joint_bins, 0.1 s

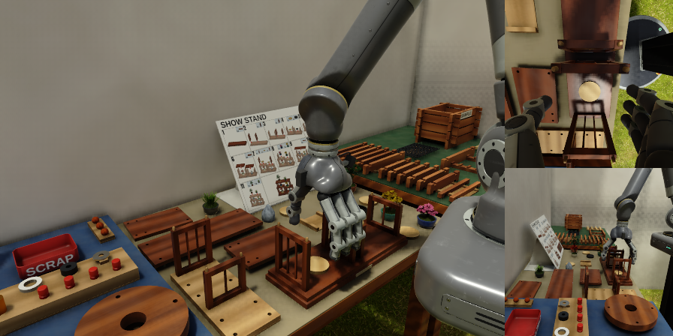R joints 46 15 48 140 -31 36 -154, 397 -4 114, 1 0 -100, -96 27 -1, 129, tips 0 -79 176, 30 74 178, 0 74 178, -30 74 178. Torso joints 715. Base. Camera 61 625 524, 60 -72 -35, -78 -63 -3

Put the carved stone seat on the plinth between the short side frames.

142 113 135 123 147 144 104 190 128 129 128 128 125 128 128 124 128 128 125 128 128 128 128 128
